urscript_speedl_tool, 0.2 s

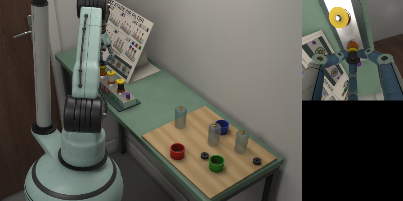R -230 1023 1699, 0 100 -1, -97 0 23, 23, tips 0 -19 146, 18 9 146, -17 10 146. Base. Camera 1991, -1 59 81, 100 1 0

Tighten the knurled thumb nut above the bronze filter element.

speedl(in_tool([-0.002, 0.000, 0.001, 0.00, 0.00, 2.10]), a=5)
rq_move(240)
set_thumb([0.000, 0.000, 0.000])
set_index([0.000, 0.000, 0.000])
set_middle([0.000, 0.000, 0.000])
set_base([0.000, 0.000, 0.00])
